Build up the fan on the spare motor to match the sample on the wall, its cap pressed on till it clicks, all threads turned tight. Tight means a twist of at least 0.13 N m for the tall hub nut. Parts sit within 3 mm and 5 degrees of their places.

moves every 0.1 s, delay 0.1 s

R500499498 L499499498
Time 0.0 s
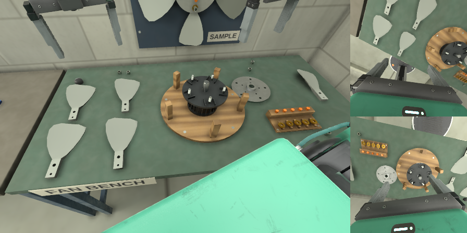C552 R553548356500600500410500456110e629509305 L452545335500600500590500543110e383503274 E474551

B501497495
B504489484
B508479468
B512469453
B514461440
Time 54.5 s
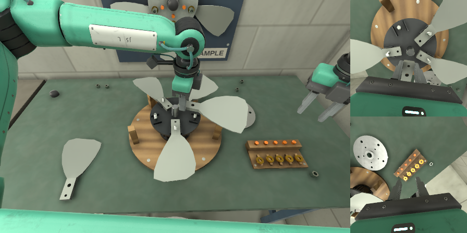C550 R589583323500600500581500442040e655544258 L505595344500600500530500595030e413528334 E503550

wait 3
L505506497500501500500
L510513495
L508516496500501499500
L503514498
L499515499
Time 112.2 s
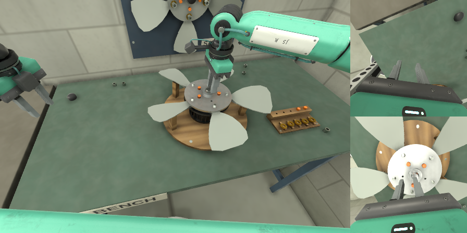C550 R536595364500600500482500598025e618543313 L404583330500600500531500595040e338547265 E503550

R559500501e534501473
R558500501
R557500501
R557501502
R558502502
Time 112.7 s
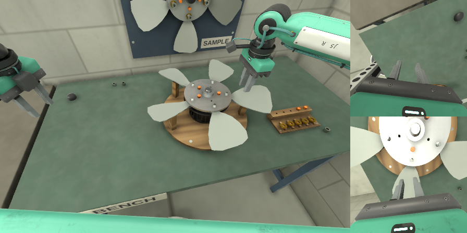C550 R566595365500600500482500598025e634545298 L404583330500600500531500595040e338547265 E503550

R558503502
R558506501
R556510501e517506477
R554516501e515505478
R552521502
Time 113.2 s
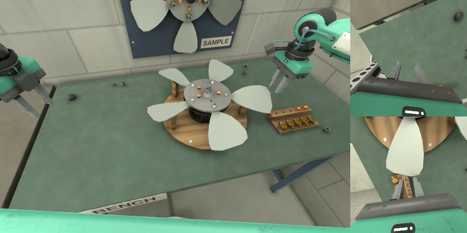C550 R595599367500600500482500598025e644548285 L404583330500600500531500595040e338547265 E503550

R551526502501500500500
R550528501
R550528501
R549527502
R539522501
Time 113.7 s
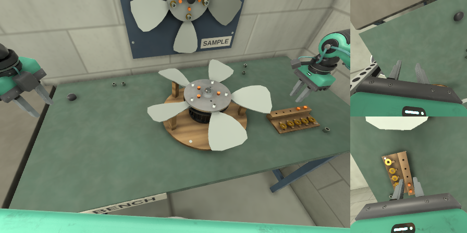C550 R622613368500600500482500598025e649554277 L404583330500600500531500595040e338547266 E503550

R520511500
hold
hold
hold
hold
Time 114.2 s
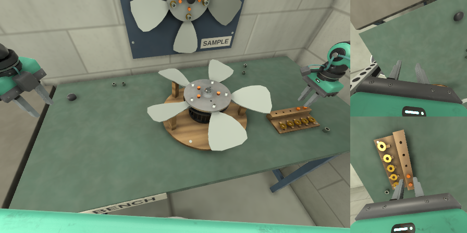C550 R629618368500600500482500598025e649555276 L404583330500600500531500595040e338547266 E503550

hold
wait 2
R498498499
hold
R499499500
hold
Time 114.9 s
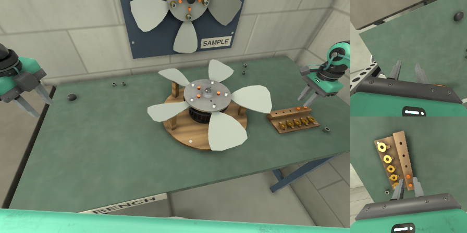C550 R629618368500600500482500598025e649555276 L404583330500600500531500595040e338547266 E503550

hold
R500512499500500500497
R500523499
R500526499e498505504
R500519499
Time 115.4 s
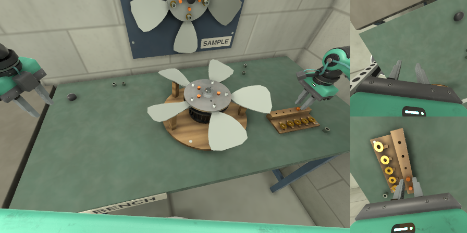C550 R629625368500600500482500598022e649557277 L404583330500600500531500595040e338547266 E503550

R499511499
hold
hold
R500501499500500500478
hold
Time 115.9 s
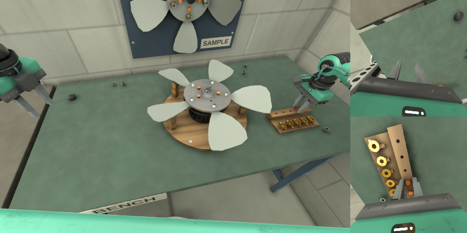C550 R629628368500600500482500598014e649557278 L404583330500600500531500595040e338547266 E503550

hold
hold
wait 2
R499489499
R497476500
R488462501500498500500
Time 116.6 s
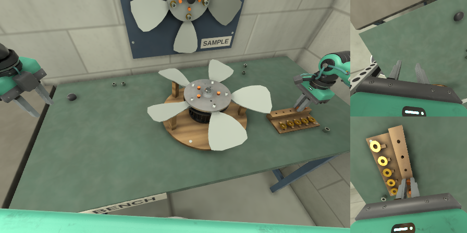C550 R629624368500600499482501598012e649556277 L404583330500600500531500595040e338547266 E503550

R475455502501496500500
R463457502500493500500
R455462503499492500500
R452465504499491500500e487485521
R452466504500491500500
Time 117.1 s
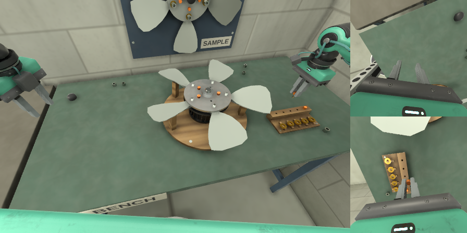C550 R610604370500600500470500596011e645550283 L404583330500600500531500595040e338547266 E503550

R451469504500491501500
R448473504500490501500
R446480505500490500500
R444486505500490500500
R442493505500489500500e474493529
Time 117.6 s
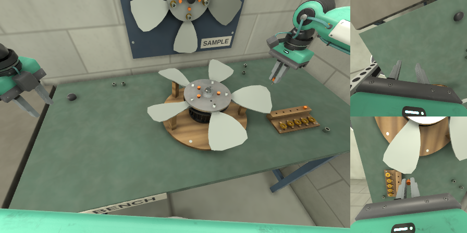C550 R583591373500600500454500589011e636544296 L404583330500600500531500595040e338547266 E503550

R443497505500489500500e471494530
R443499505500489500500e469497530
R443499505500489501500e467497529
R443500505500489501500
R443501505501489500500
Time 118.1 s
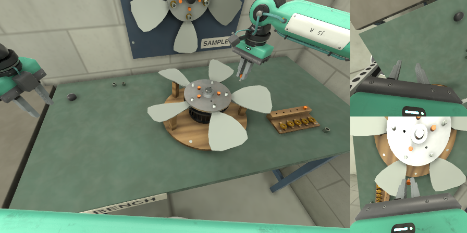C550 R553591377500600499437501578011e620542311 L404583330500600500531500595040e338547265 E503550

R443505505501490500500
R448509505500491500500
R468511502500494501500
R489510500
R501507499
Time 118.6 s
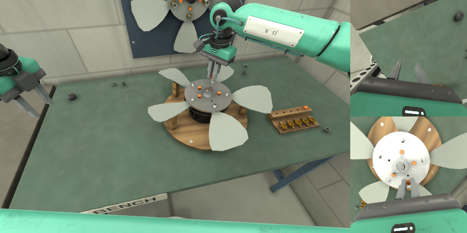C550 R532595379500600500428500569011e607544320 L404583329500600500531500595040e339547265 E503550

R503504499
hold
hold
hold
hold
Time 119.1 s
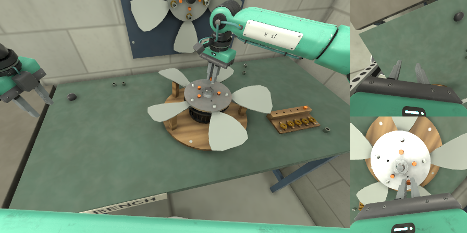C550 R532597379500600500428500569011e606544320 L404583329500600500531500595040e338547265 E503550

hold
hold
R502500498
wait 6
R502504498
R503509498500500499500
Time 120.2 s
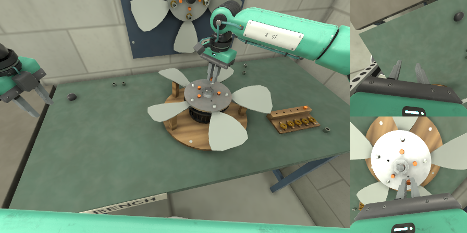C550 R533597379500600500428500569011e607545320 L404583329500600500531500595040e338547265 E503550

R503511499
R501511499
R501514499
R501515498
R501510499
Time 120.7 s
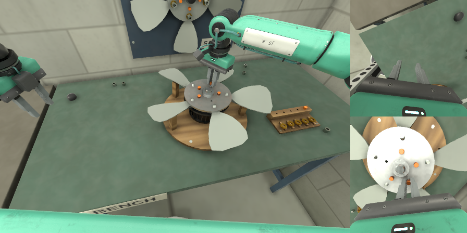C550 R533604378501600500428501569011e607548320 L404583330500600500531500595040e339547265 E503550

R501503499
hold
hold
R501500499500500500510
R501500499500500500508
hold
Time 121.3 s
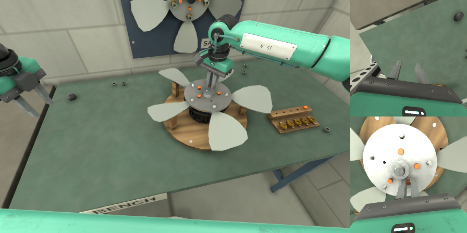C550 R533605379501600500428500569021e607549320 L404583330500600500531500595040e338547265 E503550

hold
R501495499
R501487499
R508478498500500501505
R521472497
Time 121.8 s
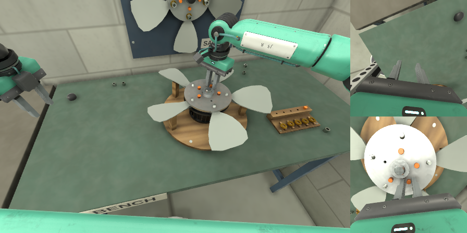C550 R533602378501600500428501569019e608547320 L404583329500600500531500595040e338547265 E503550

R536476495
R547487494e529493481
R553497495
R556500495
R556501495
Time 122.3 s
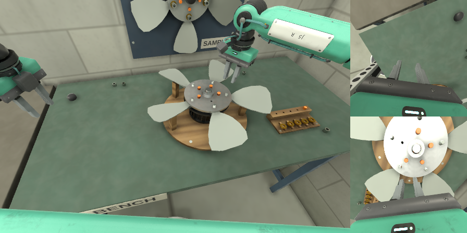C550 R554595377500600500428500569024e623545309 L404584330500600500531500595040e338547265 E503550

R556500495
R554501494
R555501494
R555502494
R554504495e519503477
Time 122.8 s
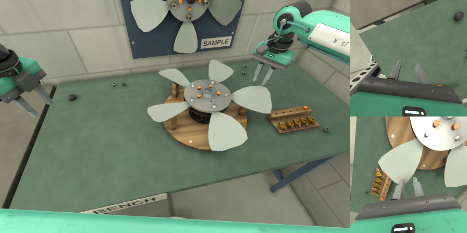C550 R583596374500600500428500569024e637547295 L404584330500600500531500595040e338547265 E503550

R554509495e518502476
R552513495
R551518495
R550522496
R549525495
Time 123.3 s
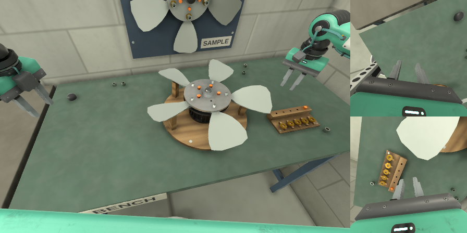C550 R610603372500600499428500569024e645550284 L404583330500600500531500595040e338547266 E503550

R548525495501500500500
R548525495
R548525495
R537520496
R519510498
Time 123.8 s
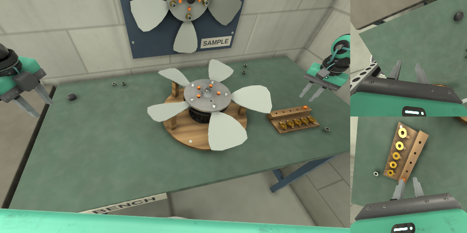C550 R635616370499600500428500569024e649555277 L404583330500600500531500595040e338547266 E503550

hold
hold
hold
hold
hold
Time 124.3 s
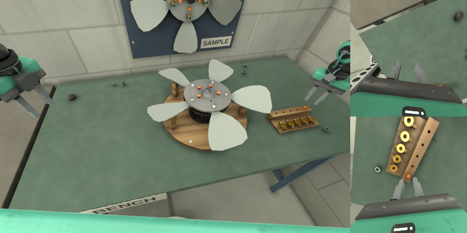C550 R638618370500600500428500569024e649556277 L404583330500600500531500595040e338547266 E503550

hold
R499499499
R498499499
R498499500
hold
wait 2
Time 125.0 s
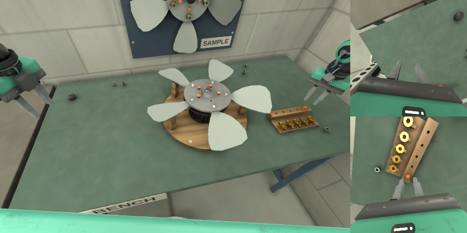C550 R637618370500600500428500569024e649556277 L404583330500600500531500595040e338547266 E503550

R499511498500500500497
R499523498e499504502
R500526499
R500518500
R499511499
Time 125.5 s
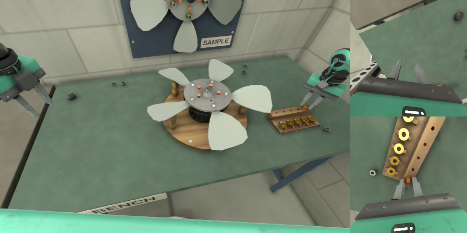C550 R637626370500600500428500569021e649557277 L404583330500600500531500595040e338546266 E503550

hold
hold
R500500499500500500479
hold
hold
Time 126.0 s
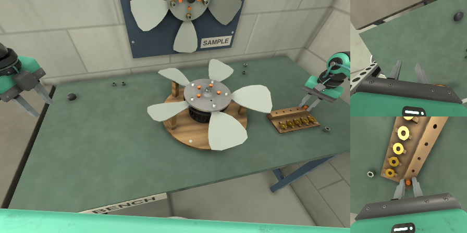C550 R637627370500600500428500569012e649557278 L404583330500600500531500595040e338546266 E503550

hold
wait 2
R499489499
R497476499
R486463498500498500500
R473457496501495500500
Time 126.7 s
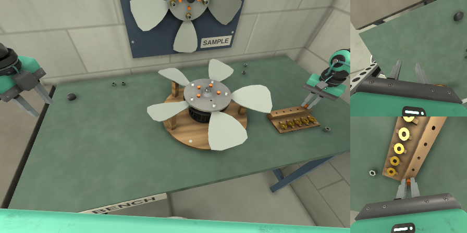C550 R636622370500600500428500569012e649555277 L404583330500600500531500595040e338546265 E503550

R461461494500493500500
R455467494500492500500
R451470494499492500500
R451471494499492500500e492489514
R450471494500492500500e491487515
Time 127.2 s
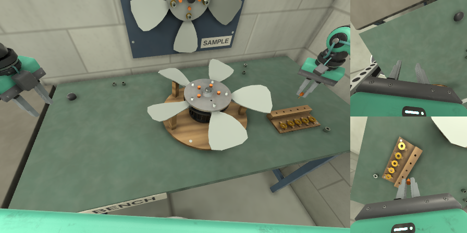C550 R615603368500600500419500559012e647550280 L404583330500600500531500595040e338546266 E503550

R450473493500492501500e490487516
R448477493500491501500
R447481493500490500500
R446487493500491500500
R444492493499491500500
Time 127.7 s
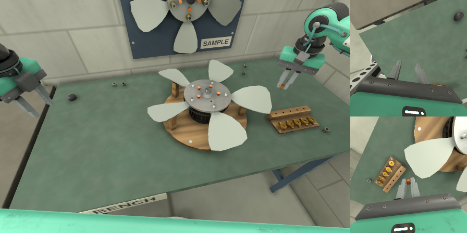C550 R588592365501600500411500545012e641546289 L404584330500600500531500595040e338547266 E503550

R444496493499491500500
R444499493500490501500e477495527
R444499492500490501500e475495527
R444499492500490500500e472495528
R444500493500490500500e469497529
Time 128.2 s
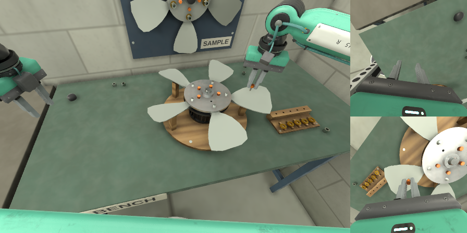C550 R559591362500600500404500530012e629543303 L404584330500600500531500595040e338547265 E503550

R444501494500491500500e466497529
R446505493500491501500e466500527
R452509493500492501500e469502523
R471511495500495501500
R490510498
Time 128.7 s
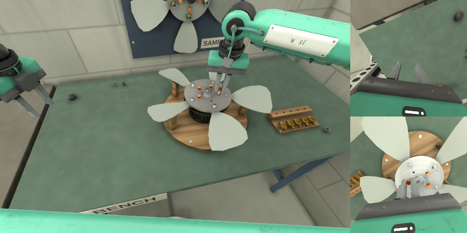C550 R532594359500600499401500514012e614542315 L404583330500600500531500595040e339547265 E503550

R501507499
R502504499
hold
hold
R501499499
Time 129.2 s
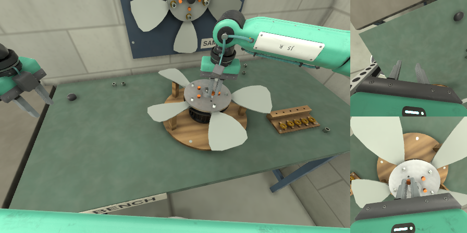C550 R530597359500600500401500514012e614544316 L404583330500600500531500595040e338547265 E503550

hold
hold
hold
R502500499
R503500499
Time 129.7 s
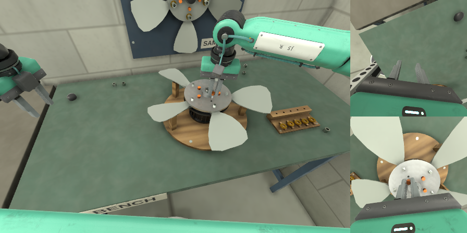C550 R531597359500600500401500514012e614544315 L404583330500600500531500595040e338547265 E503550

hold
hold
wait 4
R500504499
R500509499501500499500
R500512499
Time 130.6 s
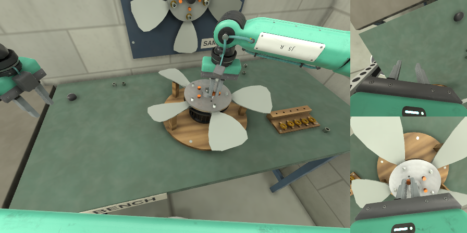C550 R531598359500600499401500514012e614545316 L404583330500600500531500595040e338547265 E503550

R501511500
R501513499
R501514499
R501510499
R501504499
